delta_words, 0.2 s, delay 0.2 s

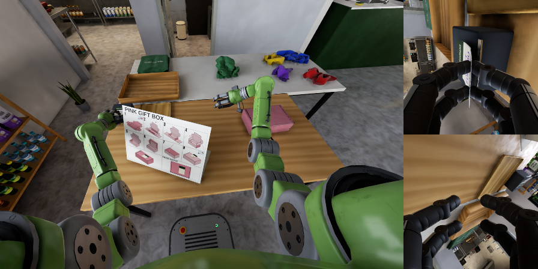R 92 519 601, -75 62 23, -64 -59 -49, 24, tips 18 -20 147, 18 20 147, -18 20 147, -18 -20 146. L -507 576 562, -13 48 87, 7 88 -48, 0, tips 19 5 146, 18 -5 146, -18 -6 146, -18 4 145. Base. Camera 1478, 0 81 59, 100 0 0

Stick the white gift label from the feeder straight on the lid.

R near 1 tipaway 0 open 1i500499500m500501500r500500500 L up 50 near 1 tipaway 4 tipleft 1t500480488i500530480m500529482r500473482 B500500500
